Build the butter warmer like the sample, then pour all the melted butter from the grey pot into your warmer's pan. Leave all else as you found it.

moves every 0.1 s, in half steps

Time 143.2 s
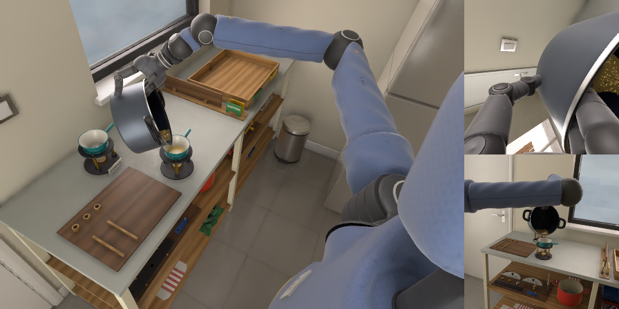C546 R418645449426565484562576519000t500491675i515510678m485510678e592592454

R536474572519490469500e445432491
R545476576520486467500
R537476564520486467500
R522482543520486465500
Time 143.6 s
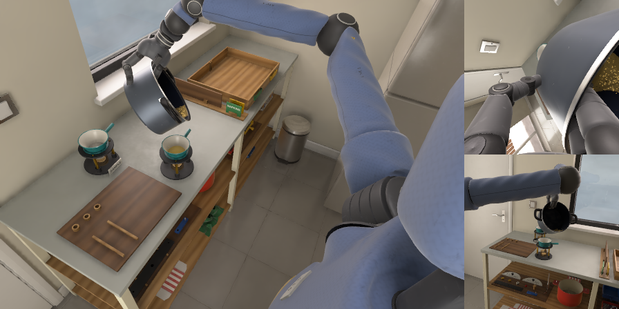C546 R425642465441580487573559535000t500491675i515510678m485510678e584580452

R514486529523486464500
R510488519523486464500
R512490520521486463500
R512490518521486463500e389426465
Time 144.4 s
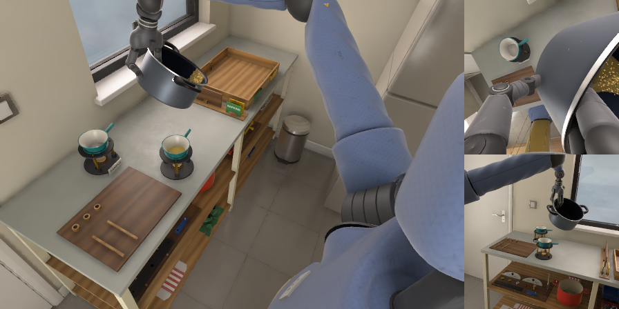C546 R431641477481598503577513562000t500490675i515510678m485509678e552552439

R513510522525486465500
R517530528525486465500
R520554531523486464500
R518576531521488469500
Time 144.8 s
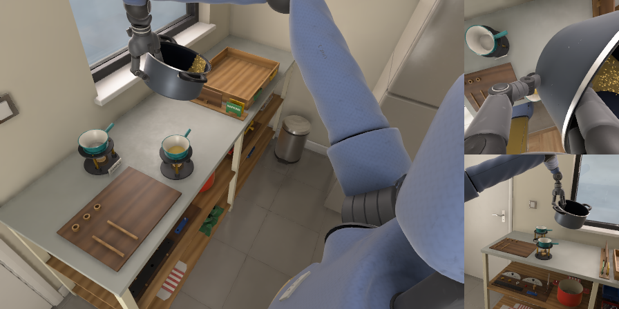C546 R434649484501599515570489571000t500490675i515509678m485509678e536548432

R517588528518490477500
R518594526516494481500
R516594524513496484500i500480490m500482491
R515596521512496485500
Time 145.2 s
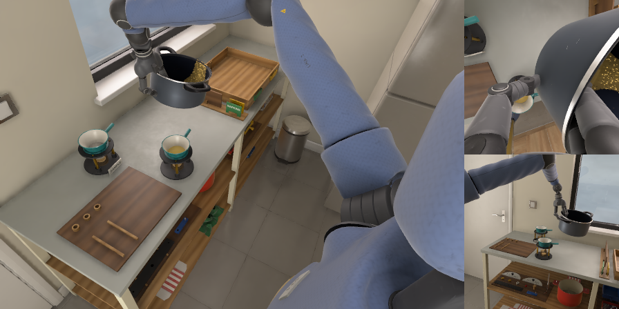C546 R438670491510597521564477573000t500489675i515508678m485508678e529557433

R517596522511496487500
R515596521513496488500
R515594523513496488500
R515594523511496487500
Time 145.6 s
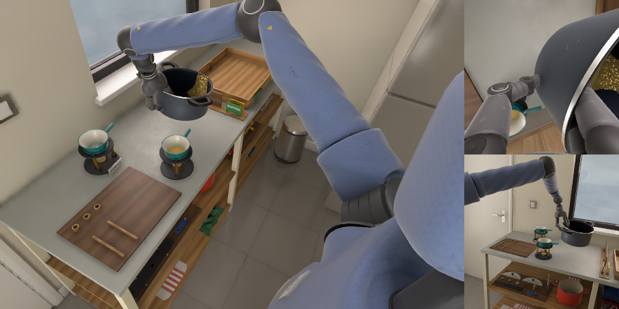C546 R441693497515596526561471574000t500488675i515508678m485508678e524570436

R515592521511496487500
R514590519513496488500e446594500
R512582518513496490500e451596500
R511566511510498491500e455576495
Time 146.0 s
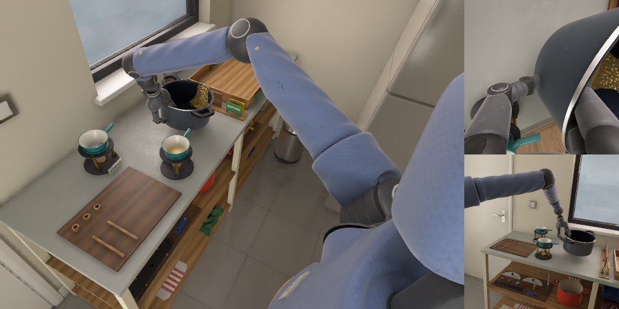C546 R443714503519594529557466575000t500488676i515508678m485508678e519586437

R507546503509498495500
R503538497505498498500t500526485i500482491m500484492
R506538496
R501530498505500498500
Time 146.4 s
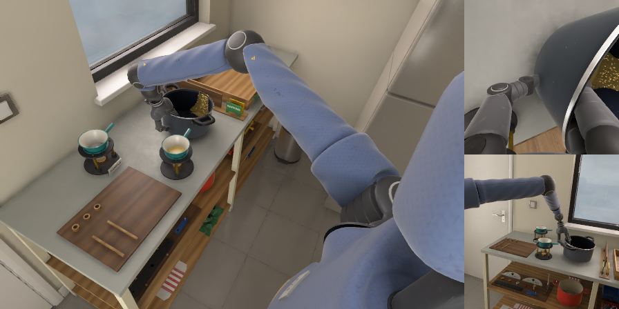C546 R444726504518594528556467576000t500488676i515508678m485508677e518594438

R501522498503500499500
R501516498500500500500t500527485
R503514497499500502500
R503510497e487536499
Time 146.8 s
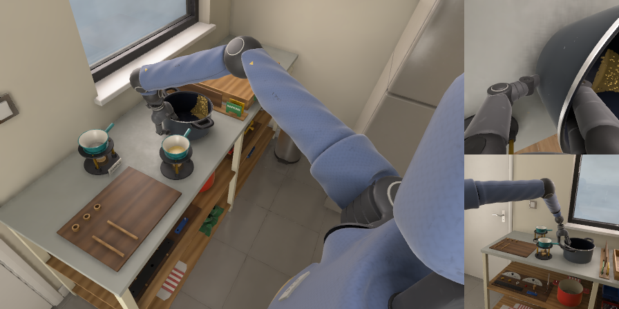C546 R444731504517595526557469576000t500489675i515508678m485508677e518598439

hold
hold
hold
R503500499501500498500t500520489i500486493m500487494
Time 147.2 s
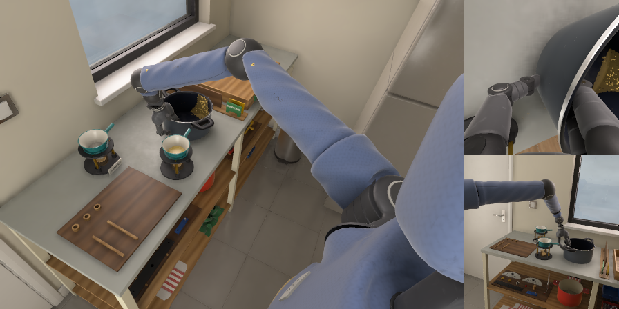C546 R444732504517595527557469576000t500489675i515508678m485509678e519599439

Rt500507497i500495498m500495498
R501500496501500498500t500499500i500501500m500501500
Rt500498500i500502500m500502500
Rt500496500i500502500m500502500
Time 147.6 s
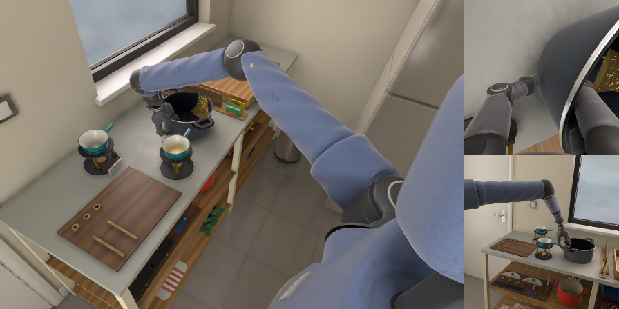C546 R444732504518595527557468576001t500488675i515511679m485511678e517600439

R501498496t500495500i500503499m500503499
Rt500486501i500515499m500514499
Rt500484501i500518500m500517500
Rt500488501
